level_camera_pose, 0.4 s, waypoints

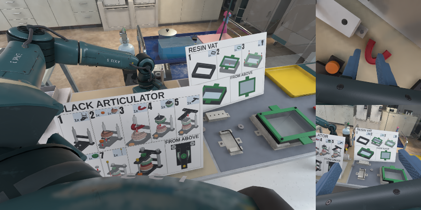R 376 143 -15, -24 18 95, 89 -35 29, 110. L -30 501 438, 9 99 -14, -84 0 -54, 30. Base. Head 33 47. Camera 1408, 0 74 68, 100 0 0
R594536246476518595589465529110 L493625359509599486416500446030 B500500500 E500500

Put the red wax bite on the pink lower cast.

L493635359509599486416500445030 E499500
